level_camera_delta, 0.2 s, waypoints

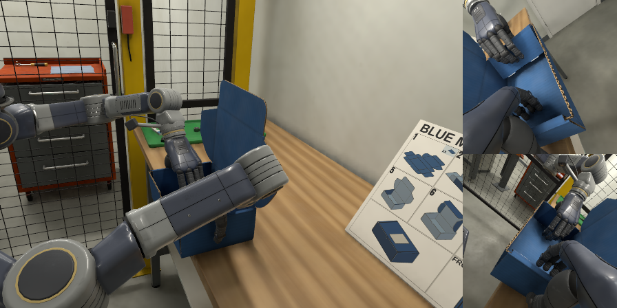R -15 424 574, -5 99 10, -44 -12 89, 46, tips 15 21 125, 21 81 125, 4 82 125, -12 76 122, -28 76 109. L -115 451 766, -4 100 7, -57 -8 82, 84, tips 15 10 124, 21 -85 125, 4 -93 124, -12 -83 122, -27 -84 109. Base. Camera 1321, 2 40 91, 100 -6 0

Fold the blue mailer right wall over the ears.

R501503500497500499494t501506499i500495500m500496500r500499500l500501500 L499514501505500504484t500497501i500502500m500505501r500500500 B500500500
